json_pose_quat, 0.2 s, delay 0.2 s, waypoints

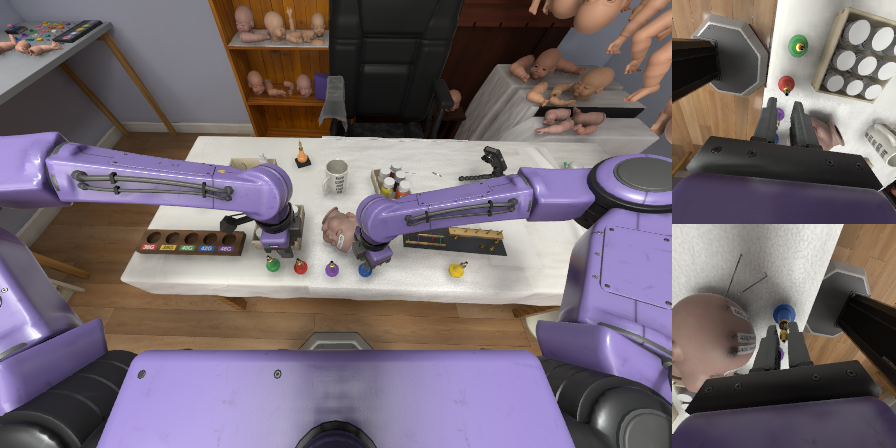R 354 -86 88, 0 -1 -100, -92 -39 0, 16. L 355 116 165, 0 0 -100, 100 0 0, 22. Base. Head 0 58. Camera 119 0 652, 53 0 -85, 0 -100 0
{"right": {"position": [0.354, -0.086, 0.088], "rotation": [0.002, 0.832, -0.554, 0.001], "gripper": 0.016}, "left": {"position": [0.355, 0.116, 0.165], "rotation": [0.000, -0.708, -0.706, 0.001], "gripper": 0.022}, "base": [0.000, 0.000, 0.000], "head": [-0.001, 1.013]}

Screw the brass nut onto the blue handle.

{"right": {"position": [0.355, -0.087, 0.084], "rotation": [0.002, 0.996, -0.092, 0.002]}, "left": {"rotation": [-0.001, -0.708, -0.706, -0.001]}, "base": [0.000, 0.000, 0.001], "head": [-0.002, 1.011]}
